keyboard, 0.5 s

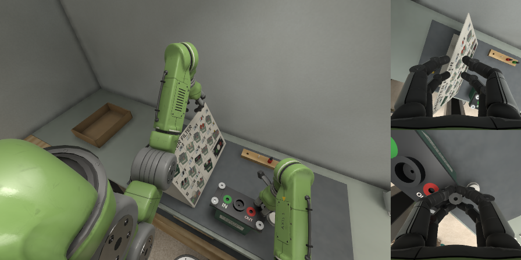R 264 680 222, 0 100 0, 90 0 43, 0, tips 19 -8 147, 18 7 146, -18 9 146, -18 -7 146. L -15 457 550, 10 94 32, 99 -6 -13, 22, tips 19 19 147, 18 -19 146, -18 -19 147, -18 19 146. Base. Camera 1640, 0 74 67, 100 0 0

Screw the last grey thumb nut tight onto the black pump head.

R> q7 z17 thumb 0 -6 0 index 0 8 1 middle 0 4 0 ring 0 -9 0 L> x1
